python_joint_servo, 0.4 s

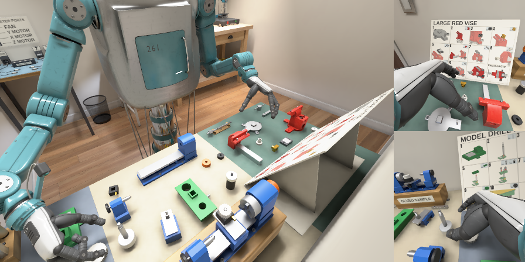R joints 13 33 15 68 83 -59 -10, 503 -410 69, 19 73 -65, 97 -25 0, 36, tips 15 12 125, 15 82 126, 6 44 74. L joints -6 14 -2 129 14 -64 56, 438 201 129, 32 -56 -77, -87 -50 0, 96, tips 15 12 123, 21 -106 124, 4 -106 125. Torso joints 365. Base. Camera 792 -334 503, -65 46 -61, 60 80 -3
right.servo_j([0.235, 0.576, 0.263, 1.186, 1.457, -1.024, -0.170])
right.gripper.move(0.036)
right.move_thumb(0.015, 0.012, 0.125)
right.move_index(0.015, 0.082, 0.126)
right.move_middle(0.006, 0.044, 0.074)
left.servo_j([-0.112, 0.252, -0.039, 2.247, 0.248, -1.110, 0.973])
left.gripper.move(0.096)
left.move_thumb(0.015, 0.012, 0.123)
left.move_index(0.021, -0.106, 0.124)
left.move_middle(0.004, -0.106, 0.125)
torso.move(0.365)
base.move(0.000, 0.000, 0.000)

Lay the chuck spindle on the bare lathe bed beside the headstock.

right.servo_j([0.255, 0.554, 0.262, 1.119, 1.470, -1.015, -0.228])
right.gripper.move(0.037)
right.move_thumb(0.015, 0.011, 0.125)
right.move_index(0.015, 0.083, 0.126)
right.move_middle(0.006, 0.043, 0.073)
left.servo_j([-0.112, 0.251, -0.039, 2.247, 0.247, -1.110, 0.973])
